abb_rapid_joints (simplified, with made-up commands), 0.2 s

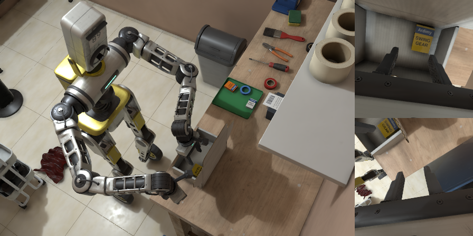R joints 85 38 -67 68 89 -95 -40, 567 -229 220, 9 24 -97, 94 -35 0, 40. L joints 73 5 -76 77 56 -92 66, 515 -29 106, 26 0 -97, -1 -100 0, 60. Torso joints 484. Base. Camera 901 -566 1560, -33 39 -86, 85 52 -9
T_ROB_R: MoveAbsJ [84.8,38.1,-67.2,68.4,88.8,-95.3,-40.0], v10, fine, tool0;
T_ROB_R: g_MoveTo 39.7;
T_ROB_L: MoveAbsJ [72.8,5.2,-75.6,76.6,56.4,-91.9,66.1], v10, fine, tool0;
T_ROB_L: g_MoveTo 60.2;
Set_torso [484.3];
Set_base [0.0,0.0,0.0];

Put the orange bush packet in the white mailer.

T_ROB_R: MoveAbsJ [84.8,38.1,-67.2,68.5,88.7,-95.3,-39.9], v10, fine, tool0;
T_ROB_L: MoveAbsJ [71.5,14.0,-73.9,85.0,57.4,-93.2,65.0], v300, fine, tool0;
Set_base [0.1,0.0,0.0];
